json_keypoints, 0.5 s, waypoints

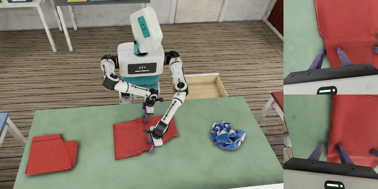R 359 3 816, 7 -17 -98, 100 3 6, 59. L 591 8 817, -4 -22 -98, -99 -13 7, 56. Base. Camera 1251 -136 2125, -65 8 -75, 11 99 1
{"right": {"points": [350.4, 23.7, 934.2, 318.9, 1.8, 813.8, 398.1, 3.8, 818.9]}, "left": {"points": [596.0, 34.3, 933.7, 553.8, 3.3, 819.3, 629.1, 13.1, 814.1]}, "base": [0.0, 0.0, 0.000]}

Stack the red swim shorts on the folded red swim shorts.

{"right": {"points": [352.7, 23.6, 931.9, 328.1, 1.4, 811.7, 395.6, 3.3, 816.6]}, "left": {"points": [593.1, 33.9, 932.7, 556.8, 3.2, 817.9, 620.3, 12.1, 813.5]}, "base": [0.1, 0.0, 0.000]}
